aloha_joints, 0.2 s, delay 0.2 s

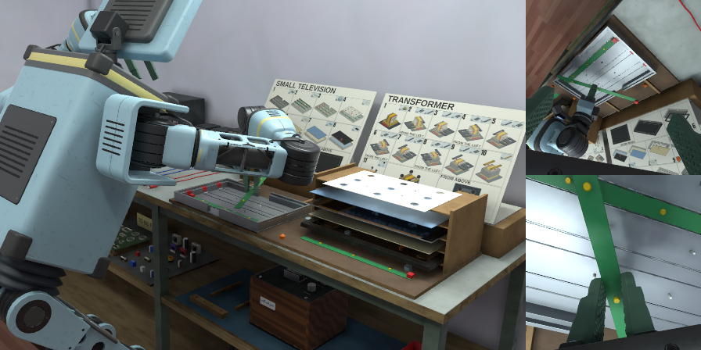R joints 108 36 -75 108 82 -99 40, 488 -148 871, 1 1 -100, -49 87 0, 17. L joints 145 59 -64 120 126 -93 15, 368 191 1174, 17 -45 -88, 86 50 -9, 110. Torso joints 358. Base. Camera -608 -1220 1353, 70 66 -28, 69 -72 3
[2.530, 1.026, -1.119, 2.088, 2.205, -1.616, 0.270, 1.00, 1.876, 0.630, -1.315, 1.885, 1.423, -1.725, 0.701, 0.15, 0.358, 0.000, 0.000, 0.000]

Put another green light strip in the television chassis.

[2.529, 1.027, -1.119, 2.088, 2.205, -1.615, 0.270, 1.00, 1.889, 0.615, -1.358, 1.889, 1.427, -1.698, 0.241, 0.08, 0.358, 0.000, 0.000, 0.000]
